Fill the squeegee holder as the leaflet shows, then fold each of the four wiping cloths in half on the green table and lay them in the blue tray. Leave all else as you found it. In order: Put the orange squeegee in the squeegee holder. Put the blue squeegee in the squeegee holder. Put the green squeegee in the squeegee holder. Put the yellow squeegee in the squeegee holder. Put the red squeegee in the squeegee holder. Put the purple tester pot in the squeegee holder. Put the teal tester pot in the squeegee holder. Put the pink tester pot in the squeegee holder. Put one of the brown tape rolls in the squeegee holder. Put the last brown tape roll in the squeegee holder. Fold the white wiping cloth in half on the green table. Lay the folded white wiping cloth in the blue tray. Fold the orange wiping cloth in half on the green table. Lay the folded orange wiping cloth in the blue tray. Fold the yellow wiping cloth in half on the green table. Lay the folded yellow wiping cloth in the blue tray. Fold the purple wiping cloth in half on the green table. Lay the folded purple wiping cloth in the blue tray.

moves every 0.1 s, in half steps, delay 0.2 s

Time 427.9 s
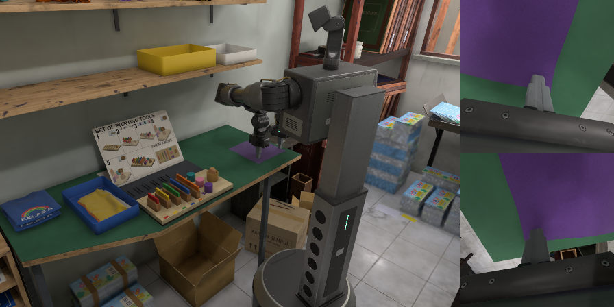C527 R582721698501600499431501572000e629618715 L547721666501600499569499427000e501622639

R469470542500500500527 L464468535500500500538
R468474545 L463474536
R470482544 L463482536
R470488540 L464488535
R474492534 L469492531
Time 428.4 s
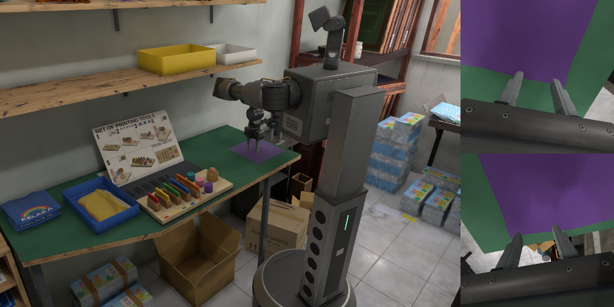C527 R575713708501600499431501573050e626612715 L539713674501600499569499427050e498615640

R479494530 L476496527
R483496524 L482498520
R489498515e487490494 L486498514
R495500509e492490497
Re497496499
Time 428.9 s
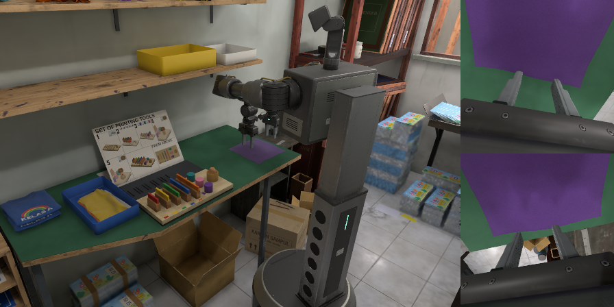C527 R569711716501600499431502573050e621611713 L532711681501600499569499427050e499613640

hold
hold
hold
R497506499 L500506500
R497512499 L498514501
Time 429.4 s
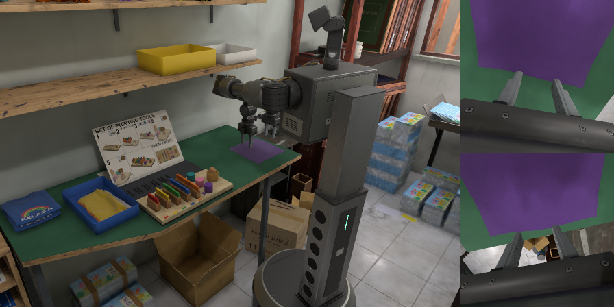C527 R569711717501600499431501573050e620610713 L532711682501600499569499427050e499613640

R497522499501500502500 L500522500
R499528503 L499530503
R501534502 L501534502
R499536503503500501500 L501536502503500501500
R498534501 L500534500
